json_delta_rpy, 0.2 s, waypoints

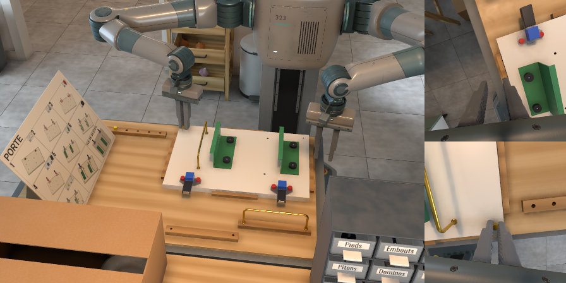R 371 -360 846, 0 0 -100, -26 -97 0, 10. L 564 100 930, 0 0 -100, -18 -98 0, 30. Base. Camera 1725 -68 1935, -76 -11 -65, -13 99 -1

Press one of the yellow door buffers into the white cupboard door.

{"right": {"position": {"x": 0.3, "y": 0.1, "z": -9.0}, "grip": 0.00}, "base": {"forward": 0.0, "left": -0.2, "turn_left": 0.0}}
